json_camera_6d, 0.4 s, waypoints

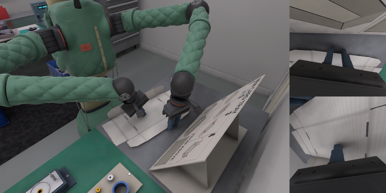R -7 78 781, 35 51 78, -71 69 -13, 0. L 122 125 722, -7 82 56, -80 29 -52, 25. Base. Camera 585, -2 -76 -66
{"right": {"position": [-0.007, 0.078, 0.781], "rotation": [0.605, 0.514, -0.608, -0.714, 0.689, -0.128], "gripper": 0.000}, "left": {"position": [0.122, 0.125, 0.722], "rotation": [0.594, 0.490, -0.638, -0.801, 0.288, -0.524], "gripper": 0.025}, "base": [0.000, 0.000, 0.000]}

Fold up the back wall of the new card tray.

{"right": {"position": [-0.007, 0.086, 0.786], "rotation": [0.603, 0.518, -0.607, -0.717, 0.685, -0.127], "gripper": 0.000}, "left": {"position": [0.116, 0.101, 0.716], "rotation": [0.625, 0.481, -0.615, -0.758, 0.184, -0.626], "gripper": 0.025}, "base": [0.000, 0.000, 0.000]}
